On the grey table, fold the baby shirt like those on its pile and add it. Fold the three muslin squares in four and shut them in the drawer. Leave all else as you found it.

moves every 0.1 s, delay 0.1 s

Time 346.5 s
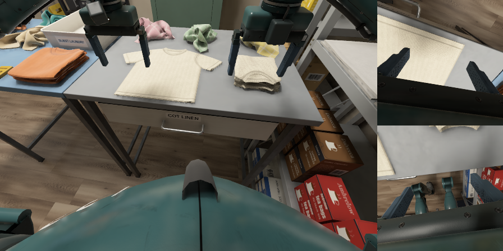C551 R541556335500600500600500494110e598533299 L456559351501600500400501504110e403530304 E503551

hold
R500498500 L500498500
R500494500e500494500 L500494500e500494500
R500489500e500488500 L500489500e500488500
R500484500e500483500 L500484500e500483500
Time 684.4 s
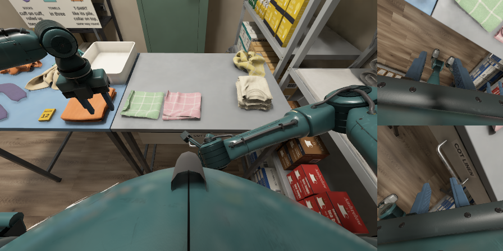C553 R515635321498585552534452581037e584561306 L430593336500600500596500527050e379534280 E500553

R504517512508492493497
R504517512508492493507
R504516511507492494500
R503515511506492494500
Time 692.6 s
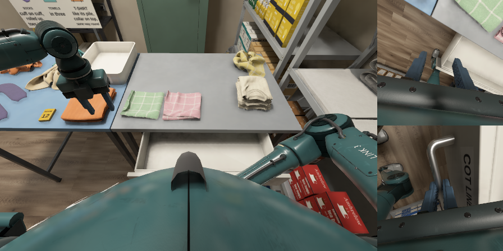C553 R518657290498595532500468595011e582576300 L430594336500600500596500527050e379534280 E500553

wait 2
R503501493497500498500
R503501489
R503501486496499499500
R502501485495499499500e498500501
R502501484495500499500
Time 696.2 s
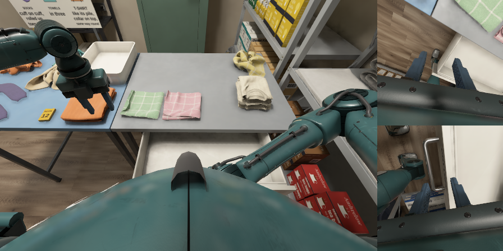C553 R520626286500599516484484597044e587558306 L430593336500600500596500527050e379534280 E500553

R504471533501487498505e512463502
R504475534501487498500e512465500
R504480534501486498500
R503484535502485497500
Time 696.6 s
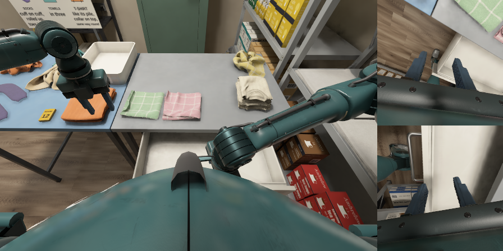C553 R521617299500598517467483593049e592544306 L430594336500600500596500527050e379534280 E500553

R502487535503485497500
R502489536503484497500
R502490539504483497503
R502491541504483497500
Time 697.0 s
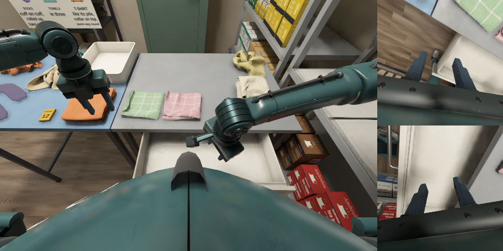C553 R522612317499597522442481579052e594538305 L430594336500600500596500527050e379534280 E500553

R501491542504482496500
R501492540504482496500
R501493539504483497500e499490500
R502494536504484497500
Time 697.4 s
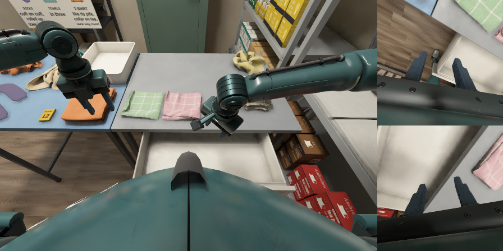C553 R523608332498596527425481563052e594533305 L430593336500600500596500527050e379534280 E500553

R501494533504485497505
R501495528503488498500
R501496521502491499500
R500498512502495499500
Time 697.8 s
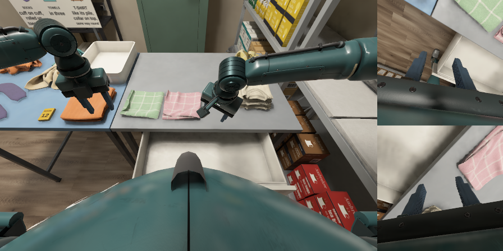C553 R523606344496595530414482548057e593531305 L430593336500600500596500527050e379534280 E500553

hold
hold
R500500500500500500503
hold
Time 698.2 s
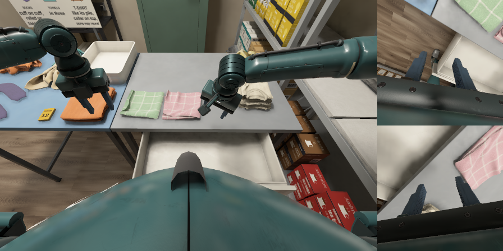C553 R523605346496595531413482546060e593531306 L430593336500600500596500527050e379534280 E500553

R500500500500500500494
R500501501500499500495
R498503506500497500500
R495505512501494500500
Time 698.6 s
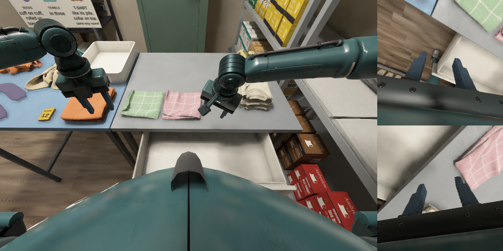C553 R523606347496595531412482544055e593532306 L430593336500600500596500527050e379534280 E500553

R492507517502492499500
R491509521502490498500
R490510523502489499504e485503507
R490510524502489499500e484503507
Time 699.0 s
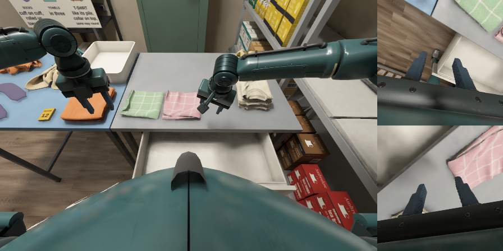C553 R519610355493594532407483531059e588534308 L430593336500600500596500527050e379534280 E500553

R490509524502489499500e486506506
R491510523502490499500e486511506
R492510522502492499500
R493511520502493499500
